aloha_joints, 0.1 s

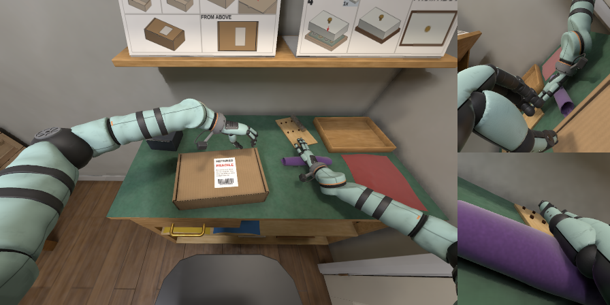R joints 25 61 -45 98 -17 -30 123, 560 -300 -20, 50 32 -81, 87 -19 46, 25, tips 47 87 62, 22 120 81, 4 129 86. L joints 79 42 -69 92 126 -40 -33, 495 -61 144, 2 -39 -92, -3 92 -39, 29, tips 12 -19 104, 18 -60 105, 3 -60 105. Torso joints 221. Base. Head 0 43. Camera 152 0 538, 62 0 -79, 0 -100 0
[1.378, 0.726, -1.211, 1.599, 2.199, -0.695, -0.573, 0.35, 0.012, -0.019, 0.104, 0.018, -0.060, 0.105, 0.003, -0.060, 0.105, 0.441, 1.070, -0.781, 1.712, -0.290, -0.530, 2.144, 0.31, 0.047, 0.087, 0.062, 0.022, 0.120, 0.081, 0.004, 0.129, 0.086, 0.221, 0.000, 0.000, 0.000, -0.002, 0.751]

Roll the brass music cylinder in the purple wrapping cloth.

[1.379, 0.725, -1.210, 1.596, 2.200, -0.696, -0.573, 0.36, 0.013, -0.019, 0.104, 0.018, -0.059, 0.105, 0.003, -0.060, 0.105, 0.453, 1.048, -0.776, 1.673, -0.309, -0.506, 2.141, 0.30, 0.045, 0.087, 0.062, 0.023, 0.120, 0.081, 0.004, 0.129, 0.086, 0.221, 0.000, 0.000, 0.000, -0.003, 0.751]
